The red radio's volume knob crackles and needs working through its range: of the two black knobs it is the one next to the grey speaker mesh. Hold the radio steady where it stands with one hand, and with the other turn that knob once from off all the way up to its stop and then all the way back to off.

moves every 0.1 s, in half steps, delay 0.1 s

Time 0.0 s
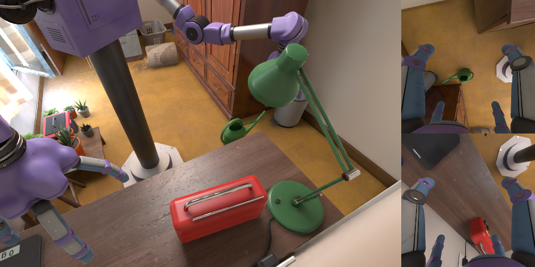C547 R430594293500600500581500558195t500390679i609500679m500609679r391500679 L579635443500600500453500412195t500610679i610500679m500390679r390500679

hold
Rt500509504i495500502m500495502r505500502
Rt500544512i477502509m500477509r523501509
Rt500583508i450504512m499450512r550502512
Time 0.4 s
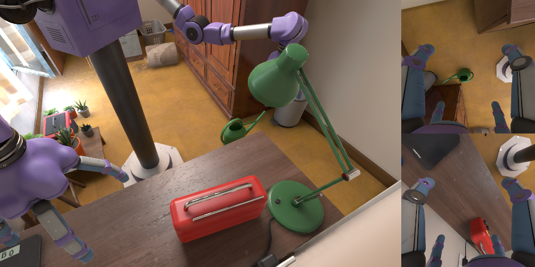C547 R430594293500600500581500558195t500392680i609500679m500609679r391500679 L579635443500600500453500412195t500610679i610500679m500390679r390500679

Rt500609488i439505510m499439510r561503510
Rt500593472i443504503m499443503r557503503
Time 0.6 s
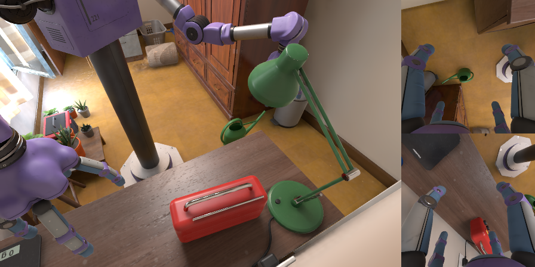C547 R430594293500600500581500558138t500432691i590502687m500590687r410501687 L579635443500600500453500412195t500610679i610500679m500390679r390500679

Rt500555474i466502499m500466499r534502499
Rt500521486i489500499m500489499r511501499
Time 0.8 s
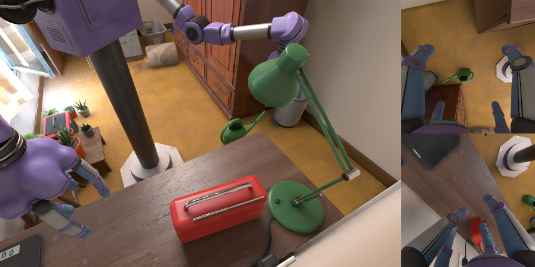C547 R430594293500600500581500558029t500503678i552505692m499552692r448503692 L579635443500600500453500412195t500610679i610500679m500390679r390500679

Rt500506495i498499499m500499499r500500499
Rt500496503i491498490m500494490r506499490
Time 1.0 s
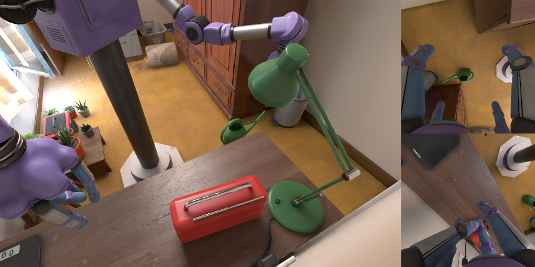C547 R430594293500600500581500558000t500523664i537505690m499537690r463504690 L579635443500600500453500412195t500610679i610500679m500390679r390500679

Rt500487509i491496468m501491469r510497469
Rt500481512i494496449m501497448r503497448
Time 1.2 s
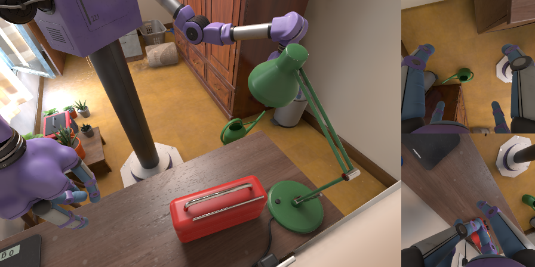C547 R430594293500600500581500558000t500524664i535504689m499536689r464503689 L579635443500600500453500412195t500610679i610500679m500390679r390500679

Ri508497454m501504453r495498454
Rt500488508i508498475m501496465
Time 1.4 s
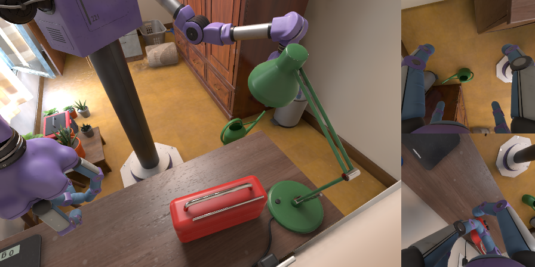C547 R430594293500600500581500558000t500518668i523502661m499533667r475501661 L579635443500600500453500412195t500610679i610500679m500390679r390500679

Rt500492505i507499494m500504490r494499494
Ri504500496m500503497r497499497
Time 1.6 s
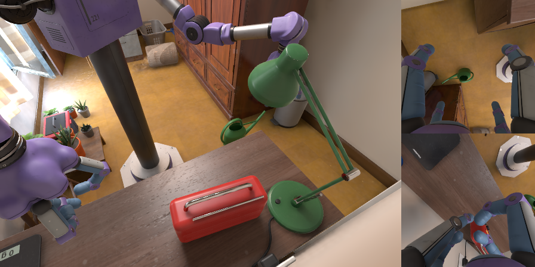C547 R430594293500600500581500558005t500506675i531500636m500531635r469501635 L579635443500600500453500412195t500610679i610500679m500390679r390500679

hold
R503502500501498499500t500498501m500502499r499500497 L497498497499500501500
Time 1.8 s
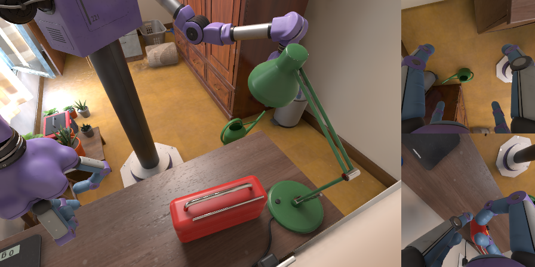C547 R430594293500600500581500558011t500502678i533500635m500532633r466500635 L579635443500600500453500412195t500610679i610500679m500390679r390500679

R507504501501494496500 L493494490497502503500
R513508504504490493500 L486490480492504506500
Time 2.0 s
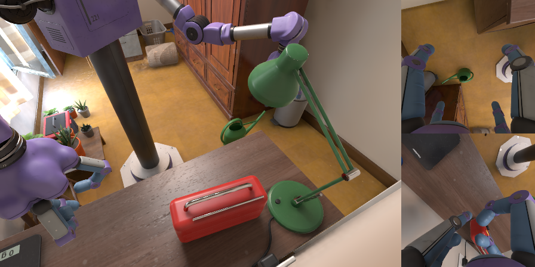C547 R430594293500600500581499558014t500500679i534500632m500534632r466500633 L579635443500600500453500412195t500610679i610500679m500390679r390500679

R521512507507484487500 L477486472486506511500
R531516508508476483500 L470482462482508516500
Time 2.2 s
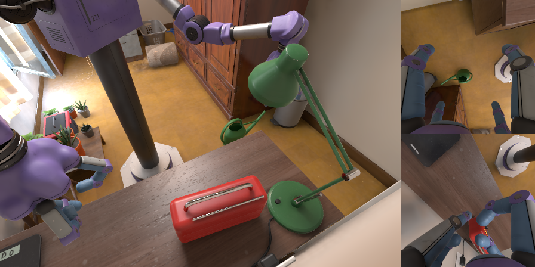C547 R431595293503600502579497561015t500500679i534500632m500534632r466500632 L578634441498600497452496412195t500610679i610500679m500390679r390500679

R537520511508472477500 L464476453477508517500
R542518511507470473500 L460472444473508518500
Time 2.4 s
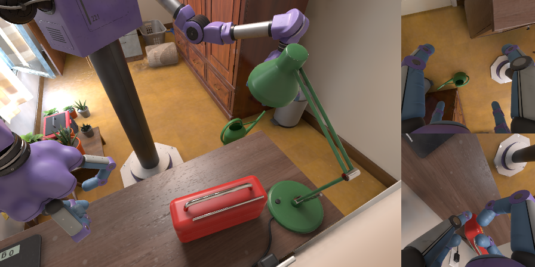C547 R434596294508600505573490567015t500500679i534500632m500534632r466500632 L574632437493599491450488414195t500610679i610500679m500390679r390500679

R545518511504468470500 L459470439469504520500
R548518511503468469500 L463470435469500523500
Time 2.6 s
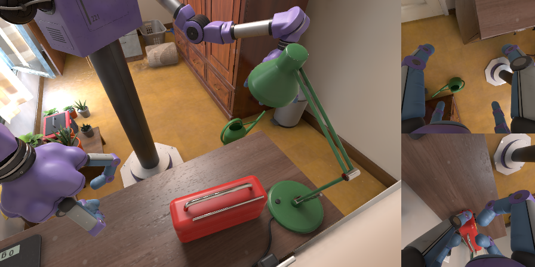C547 R439598296517598509564482575015t500500679i534500632m500534632r466500632 L570629431486597482448477417195t500610679i610500679m500390679r390500679

R548516511501468467500 L463472435468496524500
R550514513500470466500 L463474432468492524500
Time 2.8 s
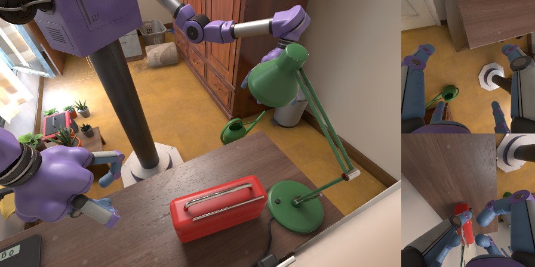C547 R444600297526596513552475582015t500500679i534500632m500534632r466500632 L565626424479593471451464421195t500610679i610500679m500390679r390500679

R550512513496472465500 L464478434469490526500
R548510517493472465500 L466480435469490528500
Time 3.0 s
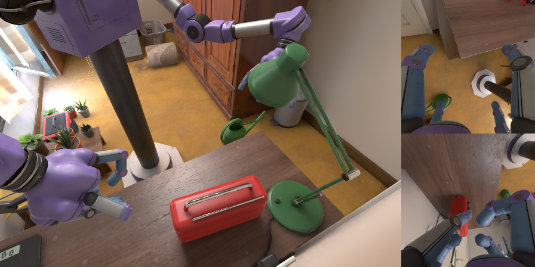C547 R450602298535592517539469587015t500500679i534500632m500534632r466500632 L561623416472587460456452424195t500610679i610500679m500390679r390500679

R547510518491474463500 L463480438469490528500
R547510521490476462500 L460486444468490530500
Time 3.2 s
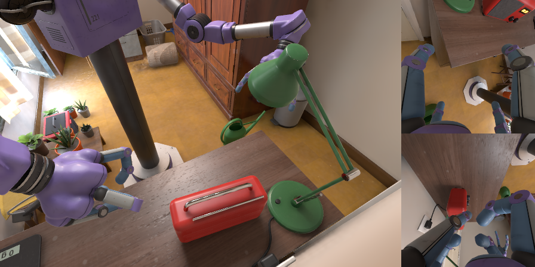C547 R455603300544588518526468591015t500500679i534500632m500534632r466500632 L557620408465579450464440429195t500610679i610500679m500390679r390500679

R544512524487478462500 L457490446466494528500
R541510524486480463500 L452494452463500526500
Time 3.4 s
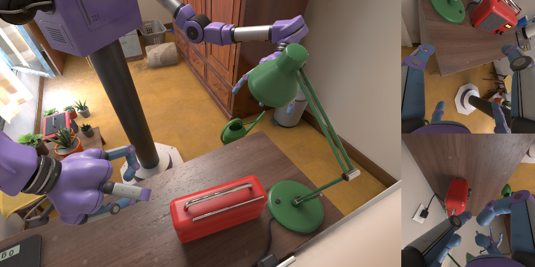C547 R460603302554582520513468594015t500500679i534500632m500534632r466500632 L553618402459569440473429435195t500610679i610500679m500390679r390500679

R538510527484482462500 L446498458460504520500
R535510527483486463500 L446500463462508513500
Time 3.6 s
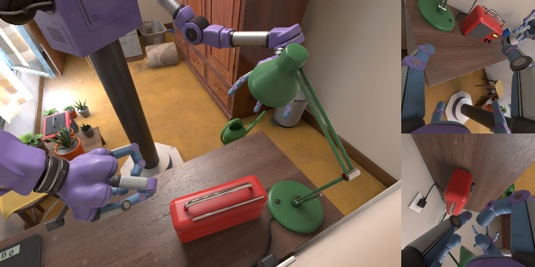C547 R465604305563575520502472596015t500500679i534500632m500534632r466500632 L547617396453557432481419445195t500610679i610500679m500390679r390500679

R530510524481492465500 L449502469463510506500
R526510523483494469500 L453504468465512502500
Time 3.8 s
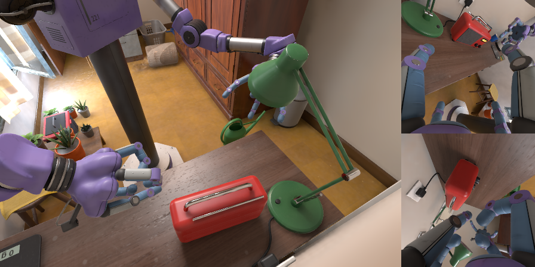C547 R469605307571568519494479598015t500500679i534500632m500534632r466500632 L541616392449545426484411457195t500610679i610500679m500390679r390500679

R517512523483498472500 L457504463467512499500
R514514520483500475500 L463502461473510496500
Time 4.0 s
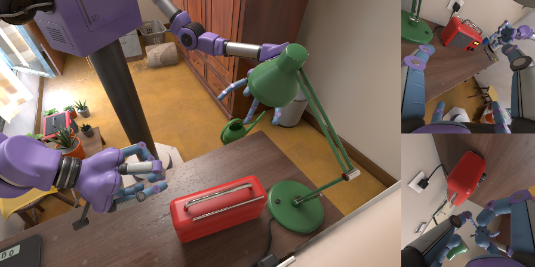C547 R472606310578560517489486598015t500500679i534500632m500534632r466500632 L536616389446534423483406470195t500610679i610500679m500390679r390500679

R509514520484502476500 L464500459477508494500
R504518516486504480500 L472500455482506493500
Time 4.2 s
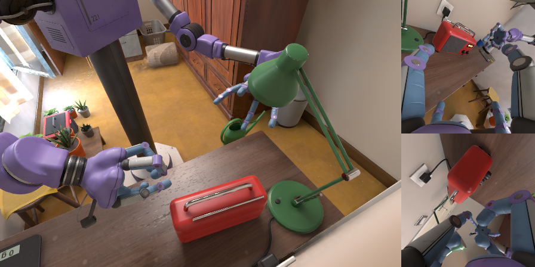C547 R473607312583554513488494599015t500500679i534500632m500534632r466500632 L532616384443527422480404481195t500610679i610500679m500390679r390500679

R503520514486504483500 L477502452484504493500
R501518513486504486500 L480500452487502493500
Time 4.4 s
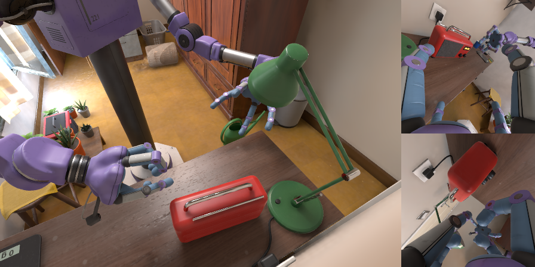C547 R474609313587549510489500599015t500500679i534500632m500534632r466500632 L529616380442523422477403488195t500610679i610500679m500390679r390500679

R501512513489506489500 L483500458491502494500
R501508510489506492500 L489500463494500494500
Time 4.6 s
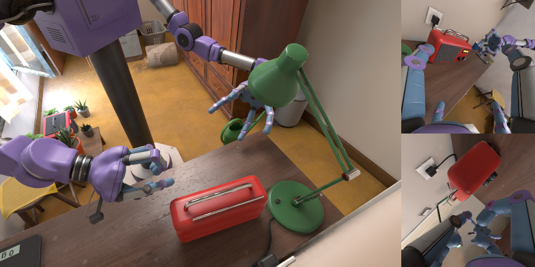C547 R474610315590544506490506599015t500500679i534500632m500534632r466500632 L526616374441520422475403494195t500610679i610500679m500390679r390500679

R500506508490506493500 L489502466496500496500
R500504508491506492500 L490502468499500496500
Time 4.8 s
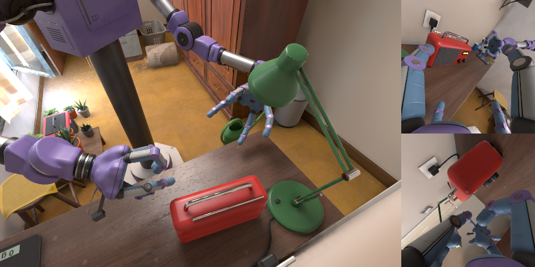C547 R475611316591541502493510599015t500500679i534500632m500534632r466500632 L525616370441520421473404496195t500610679i610500679m500390679r390500679

R500506506490506493500 L489500466499500496500
R500506506487508493500 L484500459497500494500
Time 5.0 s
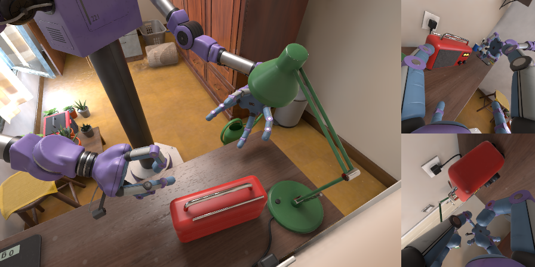C547 R475612316592539499496514599015t500500679i534500632m500534632r466500632 L524616367441520421472404497195t500610679i610500679m500390679r390500679

R503504506484510493500 L483502452499500490500
R504504507483512492500 L480504446500500492500
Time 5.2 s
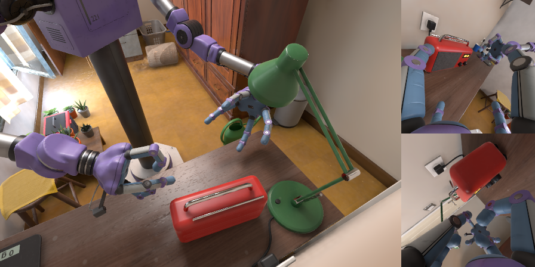C547 R474612317593536495498519598015t500500679i534500632m500534632r466500632 L522616363442520421470405498195t500610679i610500679m500390679r390500679

R504504507482514493500 L476504442501500490500
R507504507479514496500 L474506441501500487500
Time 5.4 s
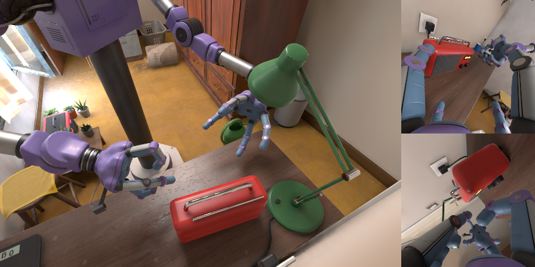C547 R474612317594533489503524597015t500500679i534500632m500534632r466500632 L520617357442521421467406499195t500610679i610500679m500390679r390500679

R506502508480514497500 L474506446501500487500
R501502507484512499500 L477506458503500489500
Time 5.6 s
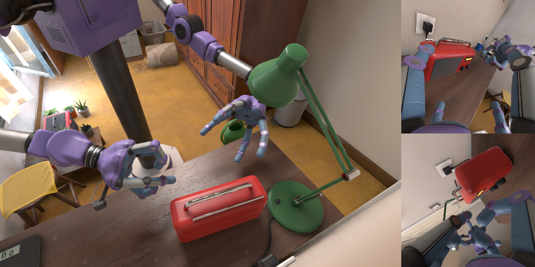C547 R475612317594530482508531595015t500500679i534500632m500534632r466500632 L517617351443524422463407499195t500610679i610500679m500390679r390500679

R500502506490508499500 L484504470503500492500
R500502503494504500500 L490502482503500494500
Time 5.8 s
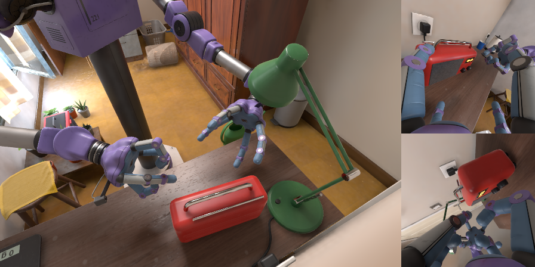C547 R475612318593528476513536592015t500500679i534500632m500534632r466500632 L515618346443527422459409498195t500610679i610500679m500390679r390500679

L496502490
hold
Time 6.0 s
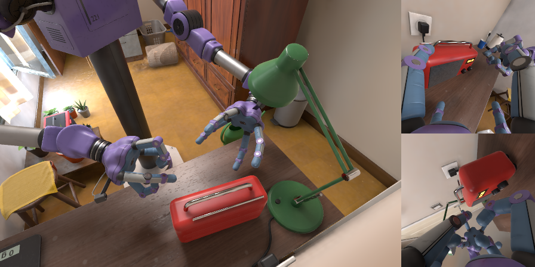C547 R475613318592527474515539591015t500500679i534500632m500534632r466500632 L513618344444529422457410498195t500610679i610500679m500390679r390500679

hold
hold
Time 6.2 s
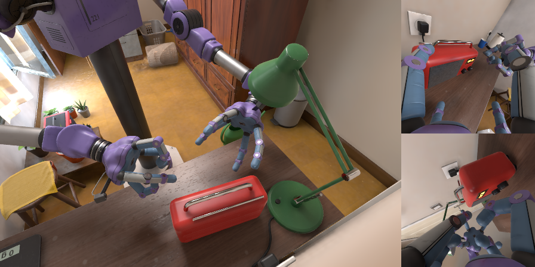C547 R475613318592528474515539591015t500500679i534500632m500534632r466500632 L513618344444529422457410497195t500610679i610500679m500390679r390500679

R501502501496504501500 L497502494501498499500
R501504504492508503500 L496504490504498499500
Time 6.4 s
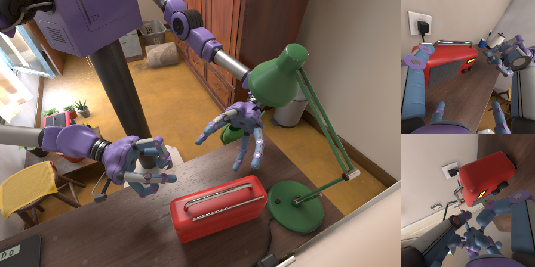C547 R475613318592528474515539591015t500500679i534500632m500534632r466500632 L513619344444529422457410497195t500610679i610500679m500390679r390500679

R501506507486512506500 L493510487504498499500
R501510510482516507500 L497514489504496499500
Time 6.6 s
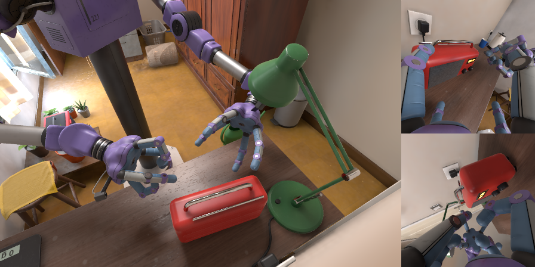C547 R475613318591528470517542589015t500500679i534500632m500534632r466500632 L513619343445531422456410496195t500610679i610500679m500390679r390500679

R504514513480518511500 L496520493506496500500
R509516514480516517500 L497524497507496499500
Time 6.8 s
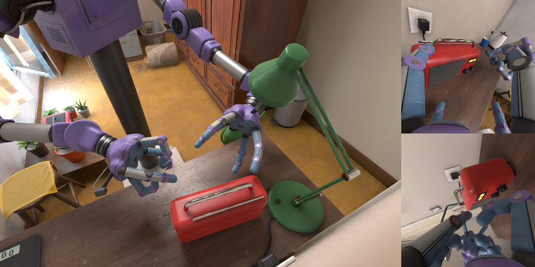C547 R475614319589528463520548585015t500500679i534500632m500534632r466500632 L512621341446532422456410494195t500610679i610500679m500390679r390500679

R513518513482514521500 L499522499506496497500
R514520511482512524500 L499520501507498496500
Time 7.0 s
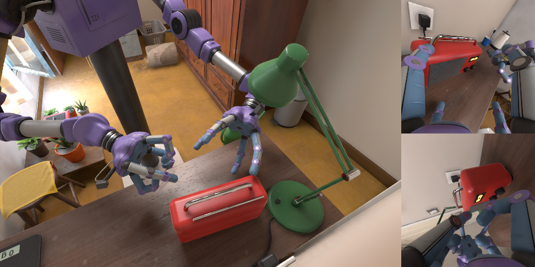C547 R476616320585530456522555580015t500500679i534500632m500534632r466500632 L512623341447534422456411491195t500610679i610500679m500390679r390500679

R517524511483510528500 L500514500508498497500
R520528508485508533500 L500516500508498500500
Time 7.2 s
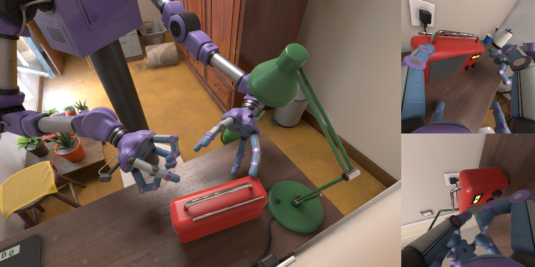C547 R477618321580534450521563575015t500500679i534500632m500534632r466500632 L512625341448536423455412489195t500610679i610501679m500390679r390500679

R523530508485506535500 L499518501508498500500
R525532506485502538500 L499518501
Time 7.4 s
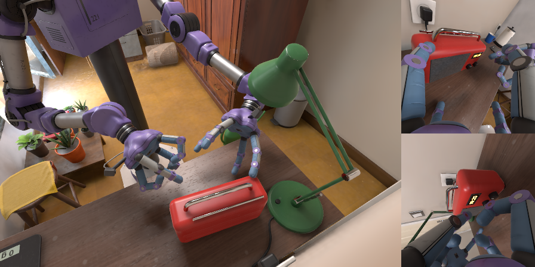C547 R479621322574539445515569571015t500500679i534500632m500534632r466500632 L512626341449539423454412486195t500610679i611506678m500390679r390500679

R525534503487500541500 L496514501507500501500i498490501
R527536501489500542500 Li497488502
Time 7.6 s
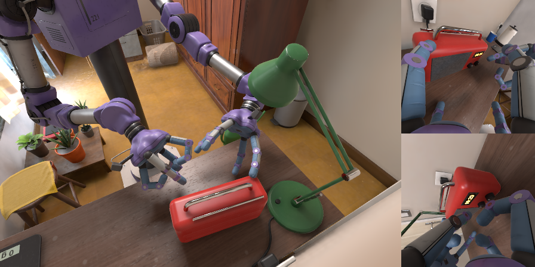C547 R482625323567546442506575566015t500500679i534500632m500534632r466500632 L513627341451540423453413486195t500610679i611509678m500390679r390500679

R525532500489500542500 Li497486502
R524530501490498541500 Li497485502
